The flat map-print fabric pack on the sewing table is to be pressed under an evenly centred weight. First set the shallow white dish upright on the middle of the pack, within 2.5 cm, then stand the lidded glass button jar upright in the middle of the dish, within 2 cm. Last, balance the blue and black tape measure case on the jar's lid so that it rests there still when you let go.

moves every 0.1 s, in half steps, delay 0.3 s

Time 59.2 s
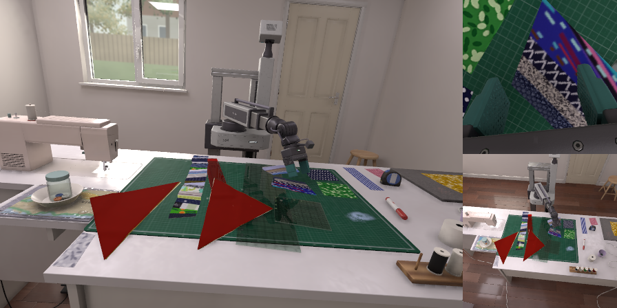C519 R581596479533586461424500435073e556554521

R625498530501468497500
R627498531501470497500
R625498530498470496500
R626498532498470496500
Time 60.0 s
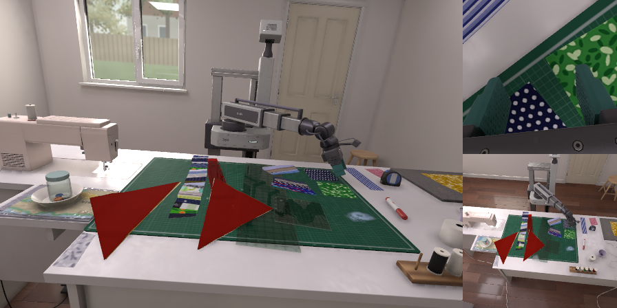C519 R630596492547585477458499409070e592554522

R591498523498482496500
R561498515498488496500
hold
R509500500502498499500
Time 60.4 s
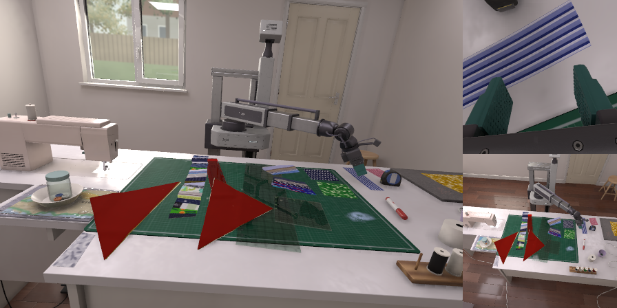C519 R652596498551585486474500403066e610554522

hold
hold
hold
hold
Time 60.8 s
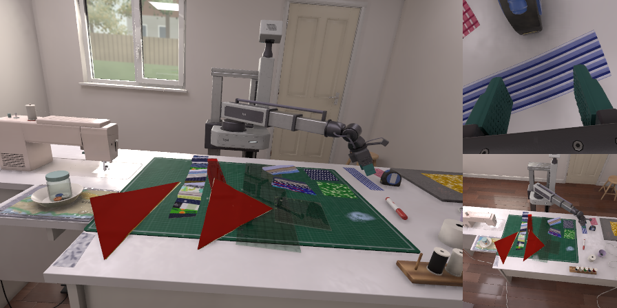C519 R658595499552584488478500403066e613554521

R500504500
R500516500e500516500
R500530500e500530500
R500534500e500534500
R500526500e500526500
hold
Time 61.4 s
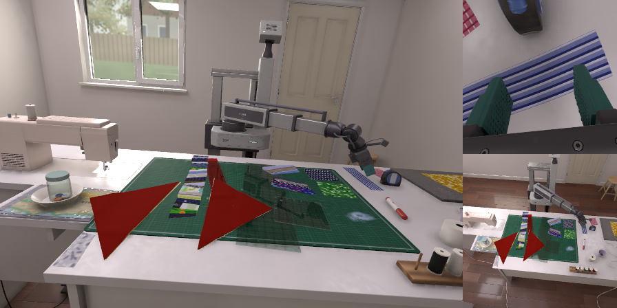C519 R658597499552584488478500403066e613557521

hold
hold
hold
hold
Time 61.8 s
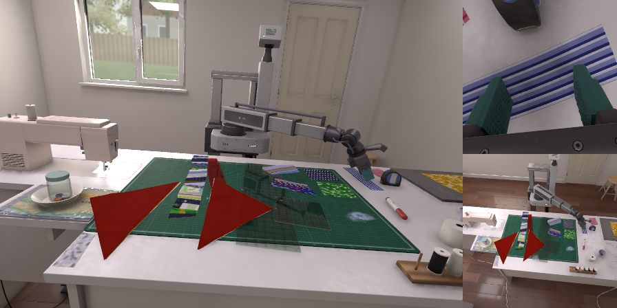C519 R658602499553584488478500403066e613560521

R523500498500498500500
R549500496500498500497
R577500490500498500500
R589500489500498500500
R590498486
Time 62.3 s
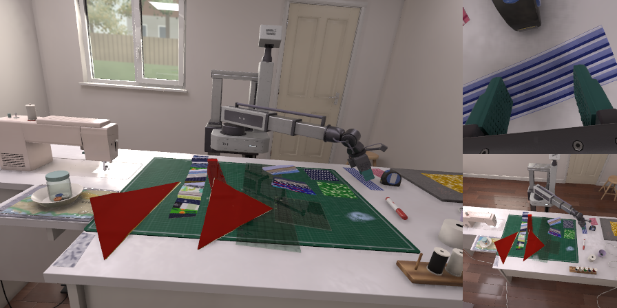C519 R659601499553584488478500402066e614560521

R579498487500498500479
R561498489499500498500
R542500492
R522500495
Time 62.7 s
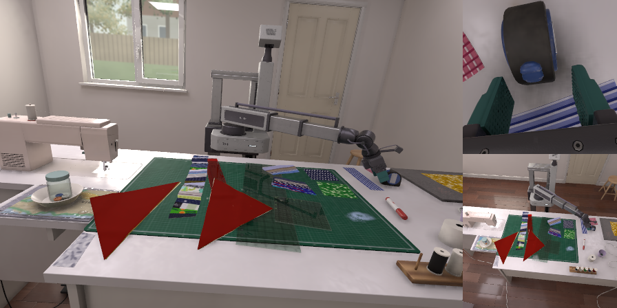C519 R675601497552585489479500402063e630560518

hold
hold
R500500500500500500460
R500500500500500500460
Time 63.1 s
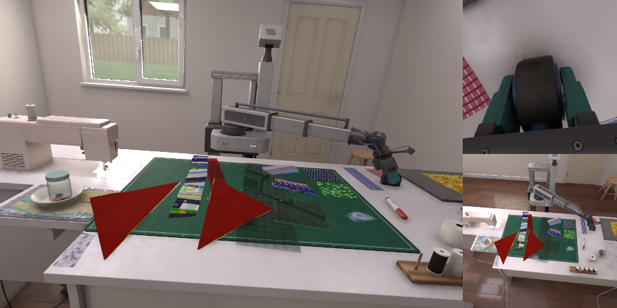C519 R685601495553584489479500402042e639560515

R500500500500500500460
hold
hold
R500500500500500500463
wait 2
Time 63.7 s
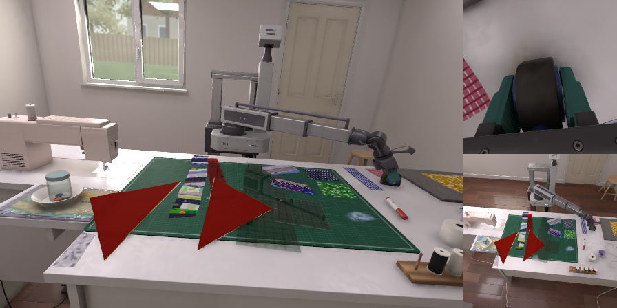C519 R685601495553584489479500402033e639560515

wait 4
R500496500
R500486500e499486498
R500470500e500470500
R500452500e497458499
R498438501e494452501
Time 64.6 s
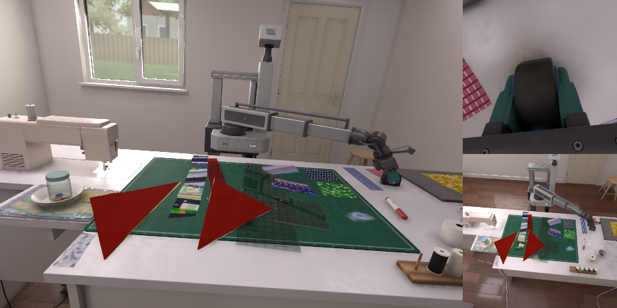C519 R685601495553584489479500402032e639559515

R498436501e492450501
R498438501e496452500
R500440500e499452498
R500440500e499452498
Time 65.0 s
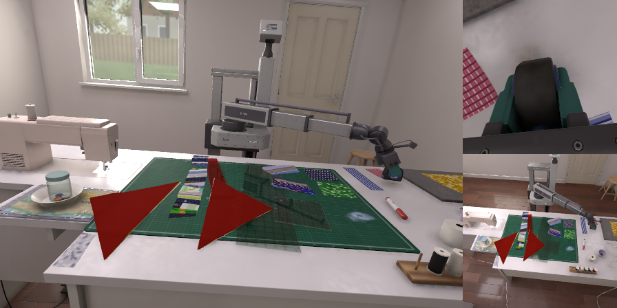C519 R685594495554584489479500402032e639553515

R500442500e499452498
R500442500e500452500
R500450500e504452498
R500464500e505462498
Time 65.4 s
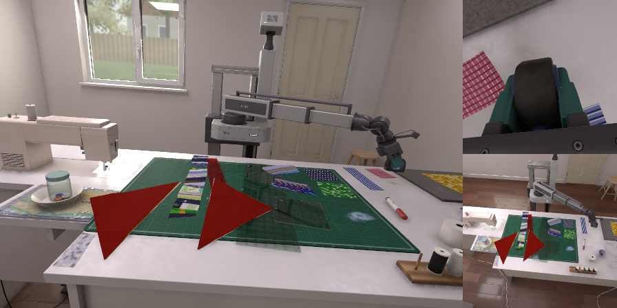C519 R685582495555583489479500402032e638540516

hold
hold
hold
hold
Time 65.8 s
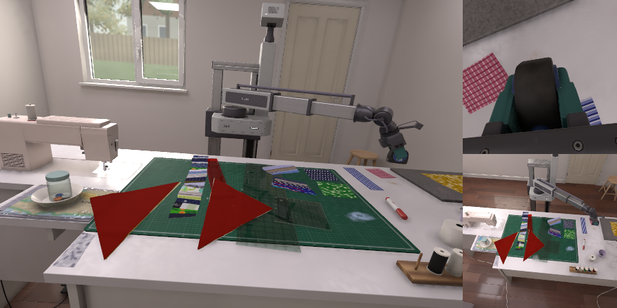C519 R685574495553584489479500402032e639532515

hold
R473498492500504500500
R441498485500510500500
R409498477500516500500
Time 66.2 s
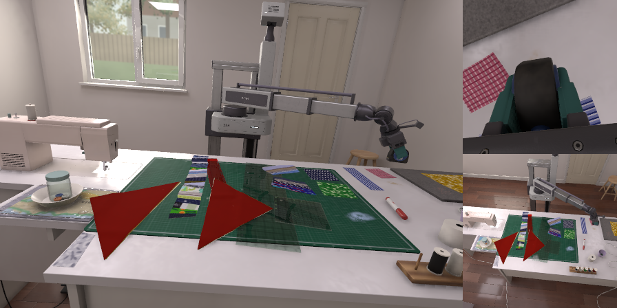C519 R685574495553584489479500402032e639533515

R392500473500518500500
R383500469500520500500
R381500469500520500500
R381500469500522500500
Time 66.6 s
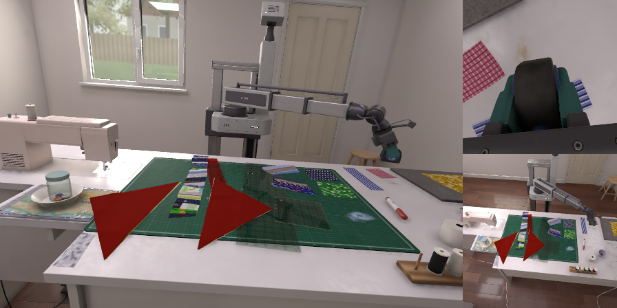C519 R670574491552584484471500404032e625533515

R381502468501524502500
R381502468501524502500
R381500468498524501500
R381500469498524501500
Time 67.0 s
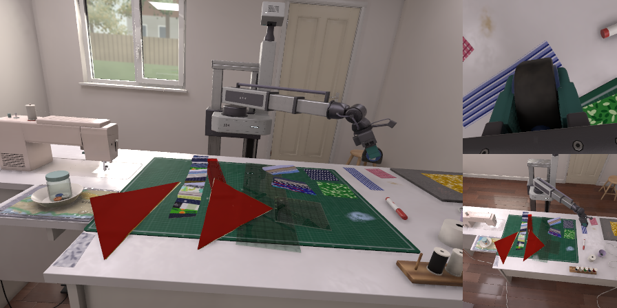C519 R649574486550584478459500409032e610533514

R381500469500526500500
R381500468500526500500
R379500468500526500500
R379500468499526503500
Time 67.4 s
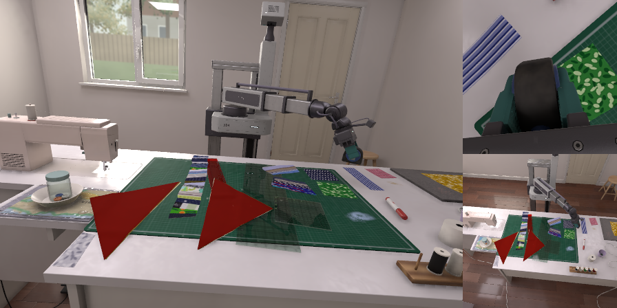C519 R623574479545584469443500418032e586533514

R379502468499528503500
R381500468500528500500
R381500468500528500500
R379500468500530500500
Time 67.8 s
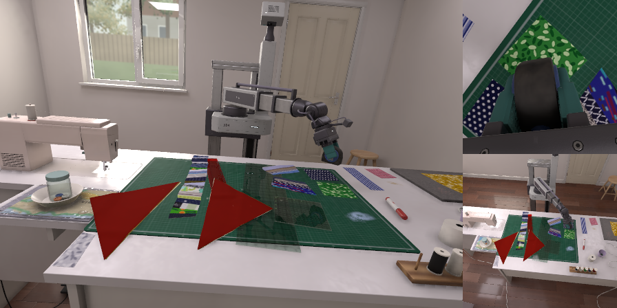C519 R599574473538584462429500429032e567533513

R379500468499530503500
R379500468499530503500
R381500468500530500500
R379500468500532500500
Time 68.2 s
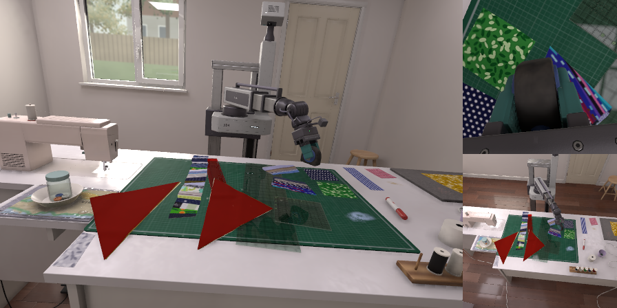C519 R578574468532584456418501442032e555533512

R379500468500532500500
R379500468499530503500
R379500468499530503500
R379500468499532503500
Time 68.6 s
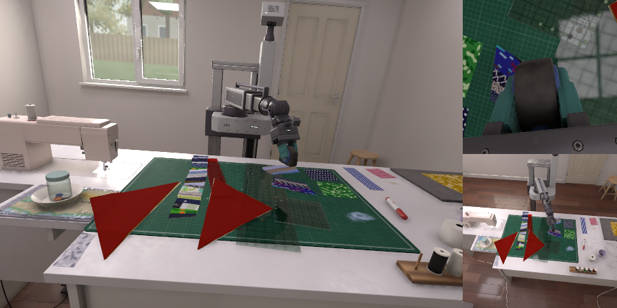C519 R552574461521584450407501463032e535533510

R379500468500532500500
R379500468500530500500
R377500469500530500500
R380500470499530503500
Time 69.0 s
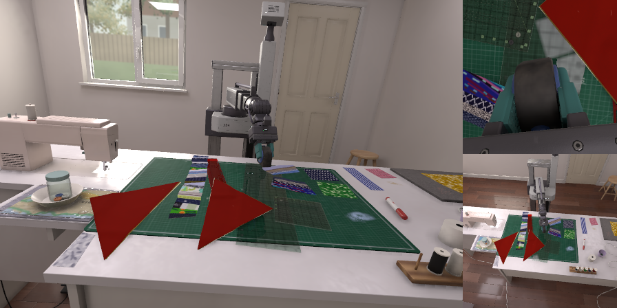C519 R528574456510584447402500483032e520533506

R379500468499530503500
R379500468501530502500
R380500470500530500500
R380500470500528500500
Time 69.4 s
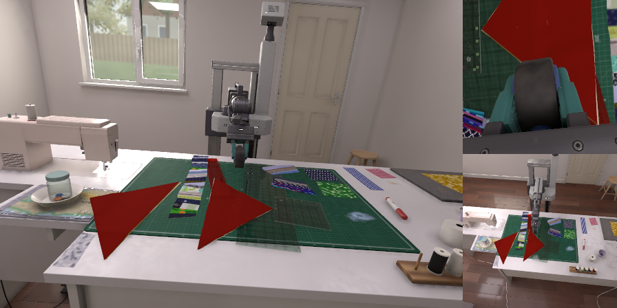C519 R504574450499584446400500502032e505533501

R380498470498528501500
R380500470499528503500
R380500470499526503500
R377500469501526502500
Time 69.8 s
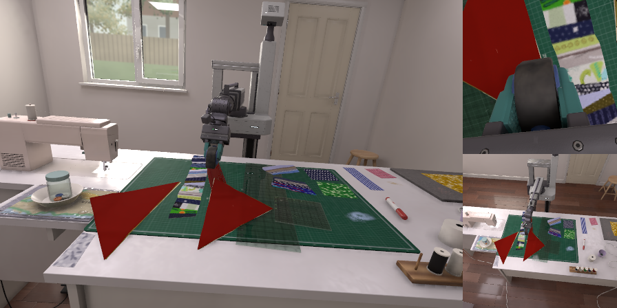C519 R483574445490584447402501519032e493533496

R380498470500526500500
R380498470500524500500
R380498470500524500500
R380500470501524502500
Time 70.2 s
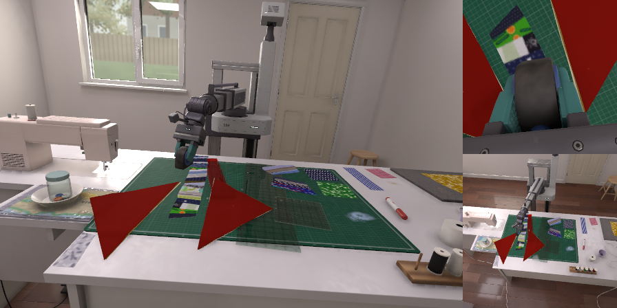C519 R456574439479584450408500539032e473533487

R380500470501524502500
R380498470498522501500
R380498470498522501500
R380500470500522500500
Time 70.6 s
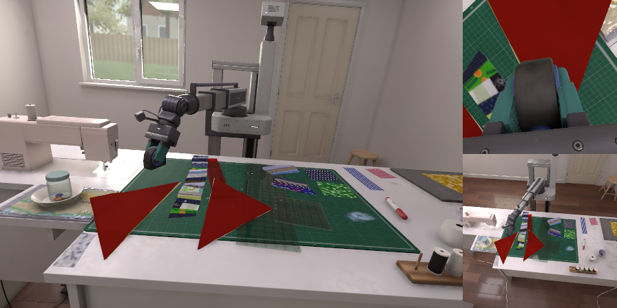C519 R433574434472585455415500553032e456533479

R380500470501522502500
R380500470501520502500
R380498470499520503500
R381500469498518501500
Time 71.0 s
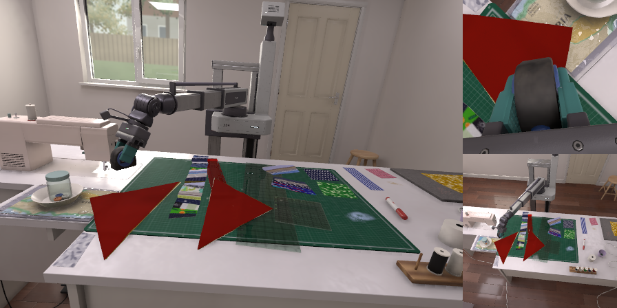C519 R409574428466585459424500565032e437533471

R384500470500518500500
R393500471500516500500
R401498469500514500500
R422498467
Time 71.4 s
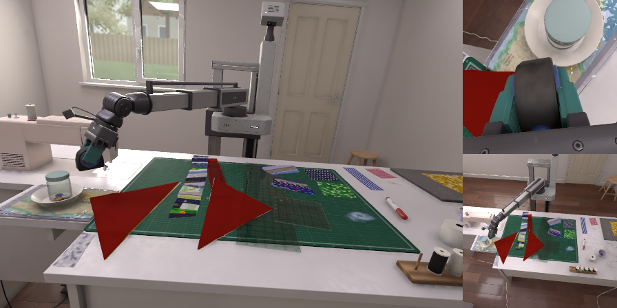C519 R389574424461584463431500573032e423533464

R442498467
R468498477
hold
hold
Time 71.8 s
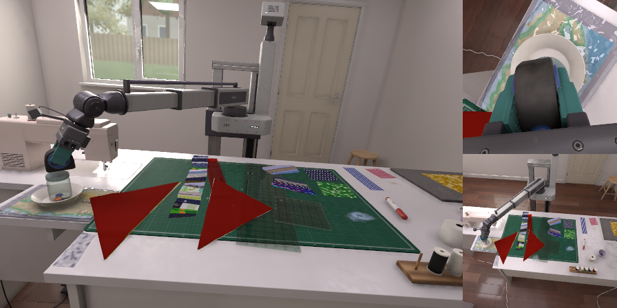C519 R371574418459585466437500578032e406533456

hold
hold
R500504500500502500500
R500514500e502516499
R502524499e502526499
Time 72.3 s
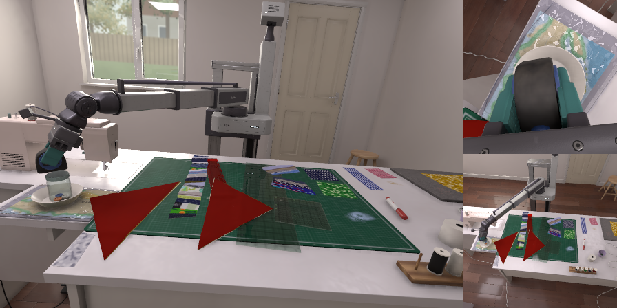C519 R368574416458584466437500578032e403533453

R502524499e503526501
hold
hold
hold
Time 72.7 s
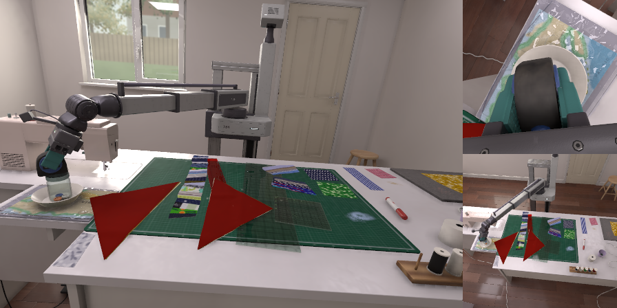C519 R368577416458584466438500578032e403536453

R500500500500500500500
hold
R500502500500500500511
hold
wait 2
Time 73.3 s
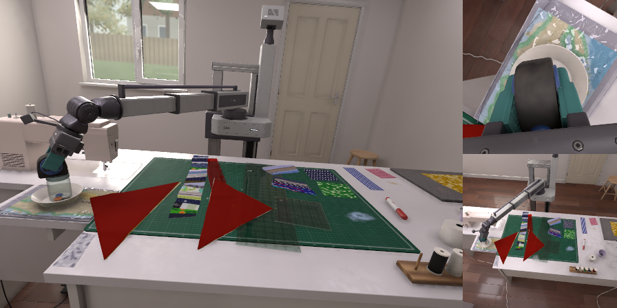C519 R368578416458584466438500578032e403537453

hold
hold
R500500500500500500508
R511500510
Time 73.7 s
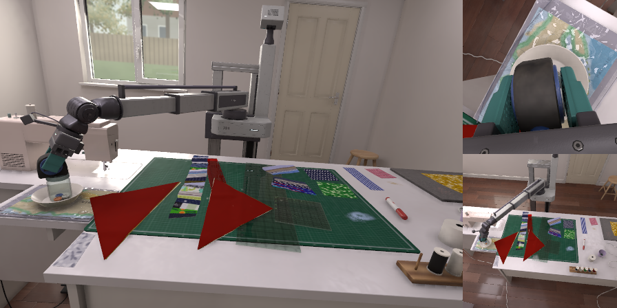C519 R368578416458584466438500578043e403537453

R528500525500500500512
R547498538
R558500547500500500513
R567500553
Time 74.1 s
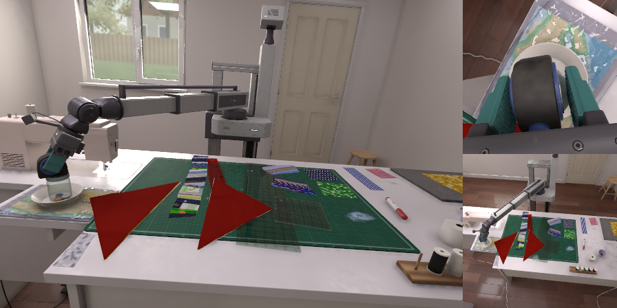C519 R371578418458584466438500578059e405537455

R575500561500500500512
R580500567
R582500567500500500507
R572500558
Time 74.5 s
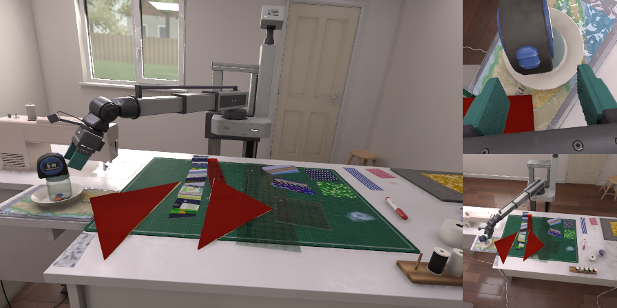C519 R383578428458584466438500578081e418537466

R554500544
R531502526
R514502511
hold
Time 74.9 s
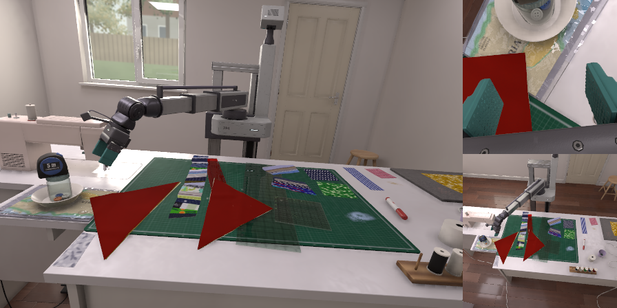C519 R397578439457584466438500578088e429537475

hold
hold
hold
hold
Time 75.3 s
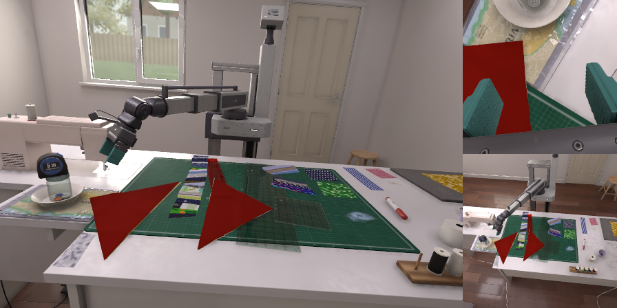C519 R399578441458584466438500578088e433537479

hold
hold
hold
hold
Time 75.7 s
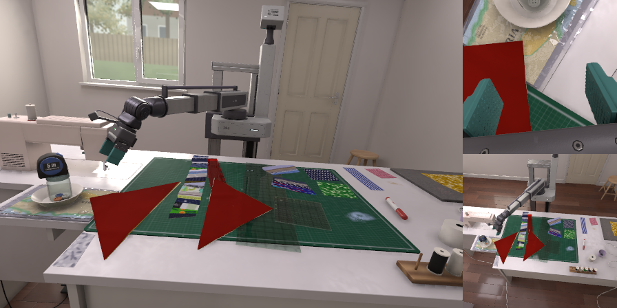C519 R399578441458584466438500578088e433537479

hold
hold
hold
hold
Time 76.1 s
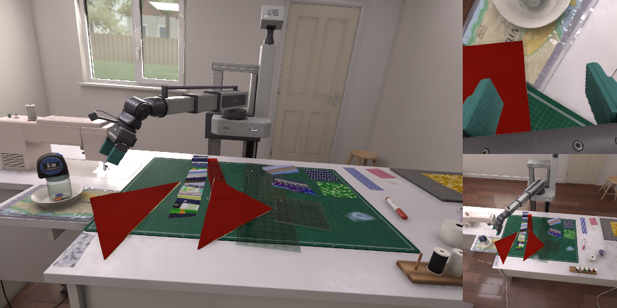C519 R399578441458584466438500578088e433537479

done
